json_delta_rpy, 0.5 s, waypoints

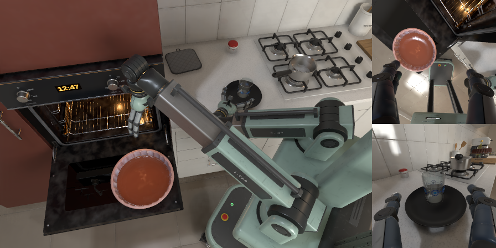R 433 -292 83, -1 -99 -14, -100 1 0, 126, tips 0 -75 146, 12 73 147, -12 74 147. L 598 169 297, 0 0 -100, 0 -100 0, 126, tips 0 75 145, 12 -74 147, -12 -74 147. Camera 185 515 1042, 32 -45 -83, -82 -57 0

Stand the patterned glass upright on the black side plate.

{"right": {"position": {"x": 0.3, "y": 27.2, "z": 13.3}, "rotation": {"roll": -0.1, "pitch": 0.0, "yaw": -0.1}, "thumb": {"thumb_x": 0.0, "thumb_y": -0.7, "thumb_z": -0.1}, "index": {"index_x": 0.0, "index_y": 1.0, "index_z": -0.2}, "middle": {"middle_x": 0.0, "middle_y": -0.1, "middle_z": -0.2}}, "left": {"position": {"x": 0.0, "y": -0.1, "z": 0.0}}}
